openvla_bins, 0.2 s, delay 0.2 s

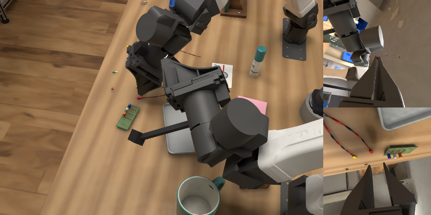R -49 -48 811, -66 51 55, 2 75 -67, 24. L 7 -79 585, -18 -87 45, -36 -37 -86, 4. Camera 659, 0 -61 -79

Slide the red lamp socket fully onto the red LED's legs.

129 134 140 134 124 119 53 128 128 128 128 128 128 0
